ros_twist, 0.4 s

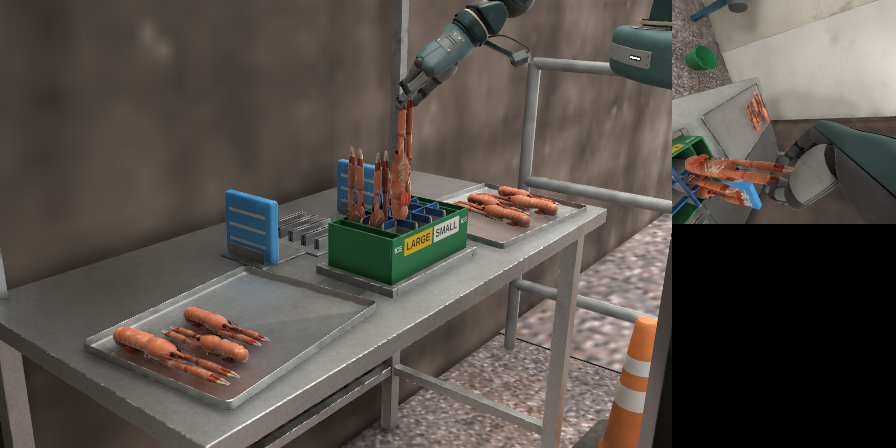R 517 104 329, 50 -35 -79, 60 80 2, 13, tips 16 28 124, 16 68 125, 6 45 63. Base. Camera 569 1335 522, 5 -95 -32, -100 -6 0

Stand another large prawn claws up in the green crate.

twist: {linear: {x: -0.001, y: 0.002, z: -0.079}, angular: {x: 0.00, y: 0.00, z: 0.00}}
gripper: {position: 0.000}
thumb: {thumb_x: 0.000, thumb_y: 0.000, thumb_z: 0.000}
index: {index_x: 0.000, index_y: 0.000, index_z: 0.000}
middle: {middle_x: 0.000, middle_y: 0.000, middle_z: 0.000}
cmd_vel: {linear: {x: 0.000, y: 0.000}, angular: {z: 0.000}}
